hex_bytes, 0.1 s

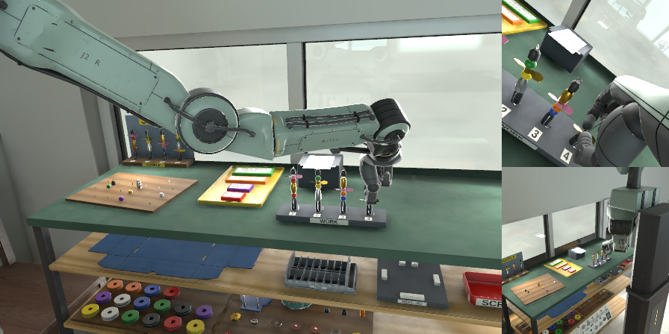R 257 414 914, 1 100 6, 24 -6 97, 0, tips 22 43 129, 25 68 131, 8 53 81, -13 49 72. Base. Camera 466, -2 32 95, 100 6 0

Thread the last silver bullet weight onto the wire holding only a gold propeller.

800800800800800800F2B80080080080081080080080081D8007FE817800800800
